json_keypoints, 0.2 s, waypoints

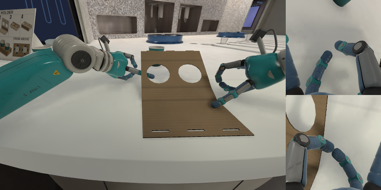R 471 -227 980, 61 50 -62, -20 -66 -72, 1, tips 0 -8 111, 94 0 111, 0 6 110, -97 0 107. L 584 36 986, 73 -55 -41, 27 -31 91, 11, tips 0 12 123, 95 0 110, 0 -12 123, -94 0 110. Base. Head 0 31. Camera 165 0 1125, 85 0 -52, 0 -100 0
{"right": {"points": [398.6, -287.0, 1054.9, 473.5, -220.4, 988.0, 469.2, -234.4, 972.7], "thumb": [0.0, -8.1, 110.6], "index": [93.8, 0.0, 110.6], "middle": [0.0, 6.4, 110.0], "ring": [-96.9, 0.0, 107.3]}, "left": {"points": [496.7, 102.9, 1035.1, 587.9, 31.6, 999.9, 579.5, 41.2, 972.1], "thumb": [0.0, 12.1, 123.0], "index": [94.9, 0.0, 109.8], "middle": [0.0, -11.8, 123.3], "ring": [-94.1, 0.0, 110.5]}, "base": [0.0, 0.0, 0.000], "head": [0.001, 0.549]}

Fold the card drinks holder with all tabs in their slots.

{"right": {"points": [398.6, -286.8, 1055.0, 474.0, -219.2, 989.5, 469.1, -235.5, 971.7], "thumb": [0.0, -8.5, 111.4], "index": [95.8, 0.0, 108.8], "middle": [0.0, 8.9, 111.5], "ring": [-97.9, 0.0, 106.3]}, "left": {"points": [497.1, 102.8, 1035.3, 588.3, 31.7, 999.8, 579.9, 41.2, 972.2], "thumb": [0.0, 12.0, 123.0], "index": [97.1, 0.0, 107.6], "middle": [0.0, -11.8, 122.7], "ring": [-96.8, 0.0, 107.8]}, "base": [0.1, 0.0, 0.000], "head": [-0.001, 0.547]}
